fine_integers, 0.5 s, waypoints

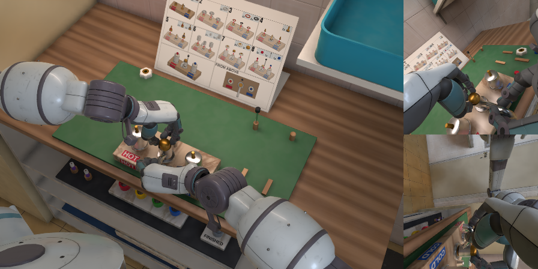R 527 249 109, 34 68 -65, -79 59 19, 6, tips 24 48 151, 29 77 156, 6 70 153. L 590 311 110, 1 1 -100, -100 8 -1, 11, tips 10 -41 151, 34 -78 155, 8 -66 150. Base. Camera 236 -276 1043, 38 46 -80, 76 -65 -1
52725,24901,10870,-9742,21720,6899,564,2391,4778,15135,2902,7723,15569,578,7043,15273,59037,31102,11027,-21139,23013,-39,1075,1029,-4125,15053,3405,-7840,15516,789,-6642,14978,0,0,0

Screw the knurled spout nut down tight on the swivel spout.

52453,24818,10982,-9795,21730,6944,0,2586,6897,14249,2877,5734,14874,618,6619,15080,58895,30778,11045,-23654,20454,-36,3189,1934,-2909,15238,3362,-8743,15412,880,-8479,15306,0,-13,-7
